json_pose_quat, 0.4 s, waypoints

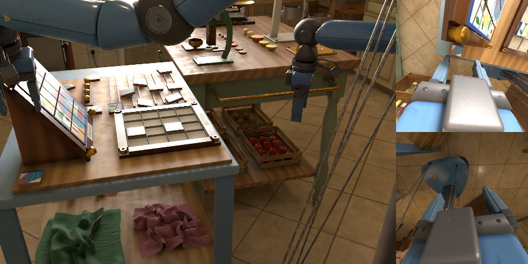R 192 -222 939, 0 0 -100, 0 -100 0, 94. L 714 278 1082, 15 -20 -97, -78 -62 1, 56. Base. Camera 91 829 1399, 33 -82 -46, -93 -36 -1
{"right": {"position": [0.192, -0.222, 0.939], "rotation": [0.000, 1.000, 0.000, 0.000], "gripper": 0.094}, "left": {"position": [0.714, 0.278, 1.082], "rotation": [0.059, 0.893, -0.432, 0.114], "gripper": 0.056}, "base": [0.000, 0.000, 0.000]}

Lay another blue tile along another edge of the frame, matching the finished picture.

{"left": {"position": [0.728, 0.287, 1.085], "rotation": [0.063, 0.868, -0.479, 0.113]}}
